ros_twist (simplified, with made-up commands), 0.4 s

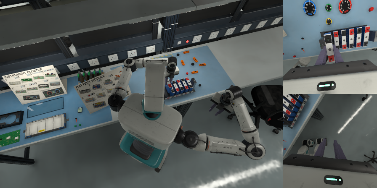R 331 -338 1063, 1 0 -100, -25 -97 0, 33. L 487 45 940, 0 -1 -100, 69 -72 1, 26. Base. Camera -219 -116 2004, 41 25 -87, 48 -88 -3

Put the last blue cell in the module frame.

right_twist: {linear: {x: 0.000, y: 0.000, z: 0.000}, angular: {x: 0.00, y: 0.00, z: 0.00}}
right_gripper: {position: 0.033}
left_twist: {linear: {x: -0.001, y: -0.002, z: -0.073}, angular: {x: 0.00, y: 0.00, z: 0.00}}
left_gripper: {position: 0.014}
cmd_vel: {linear: {x: 0.000, y: 0.000}, angular: {z: 0.000}}
